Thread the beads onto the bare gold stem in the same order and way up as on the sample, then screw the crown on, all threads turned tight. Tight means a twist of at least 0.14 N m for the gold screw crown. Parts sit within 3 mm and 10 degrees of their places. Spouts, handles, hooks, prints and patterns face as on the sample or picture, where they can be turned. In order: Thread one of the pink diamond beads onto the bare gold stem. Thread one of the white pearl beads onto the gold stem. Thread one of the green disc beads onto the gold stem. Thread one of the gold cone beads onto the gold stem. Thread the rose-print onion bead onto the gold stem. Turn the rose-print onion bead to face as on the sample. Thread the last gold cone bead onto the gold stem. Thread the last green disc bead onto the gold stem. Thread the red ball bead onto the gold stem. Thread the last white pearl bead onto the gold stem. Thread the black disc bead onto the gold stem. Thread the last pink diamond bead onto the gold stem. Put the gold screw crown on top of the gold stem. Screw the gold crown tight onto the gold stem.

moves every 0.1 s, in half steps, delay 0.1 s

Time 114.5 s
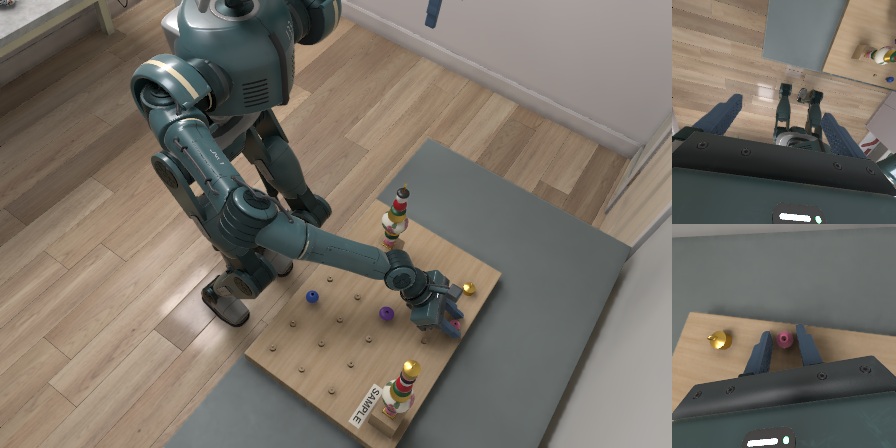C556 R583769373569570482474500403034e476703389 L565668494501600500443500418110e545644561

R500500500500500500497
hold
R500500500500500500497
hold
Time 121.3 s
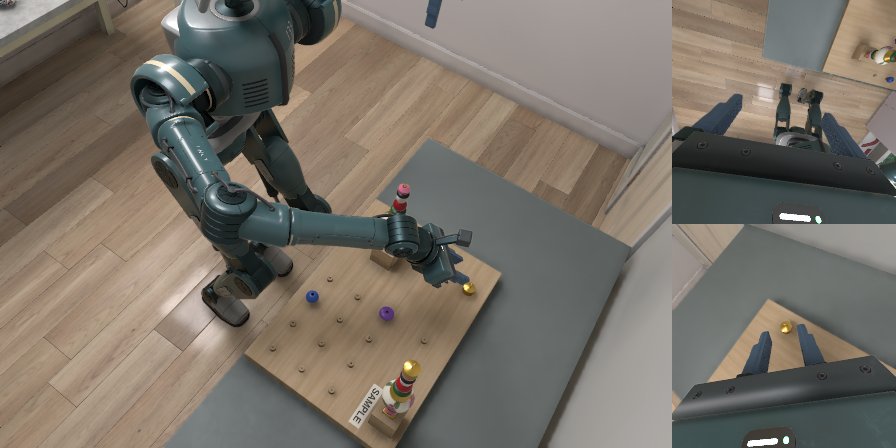C556 R583748393569571512518500402037e469695385 L565668494501600500443500418110e545644561

R551568514498488499500
R537548512498492499500
R520522506501496498500
R508508503
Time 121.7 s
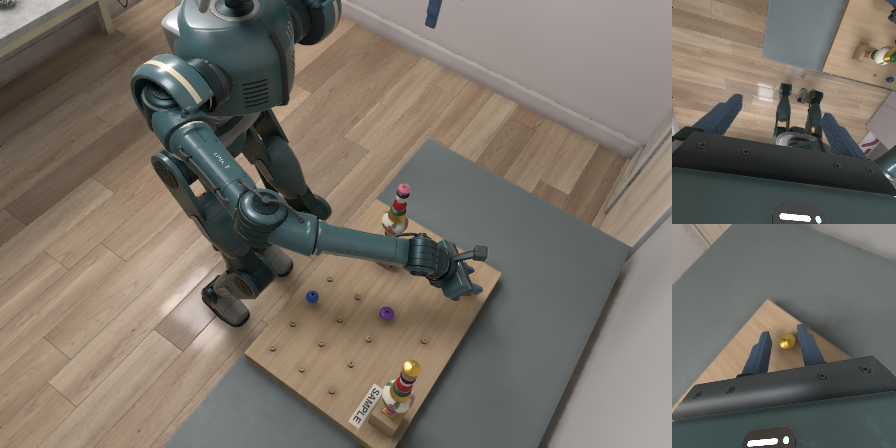C556 R593761395568571518526500403037e481709393 L565668494501600500443500418110e545644561

hold
hold
hold
R500518500
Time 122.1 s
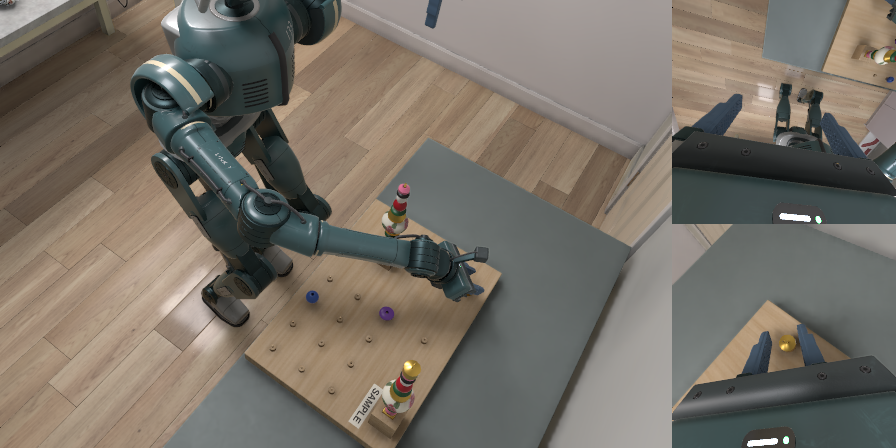C556 R593762396568571519526500403037e482710394 L565668494501600500443500418110e545644561

R500536500
R501538503
R502526501
R500514500
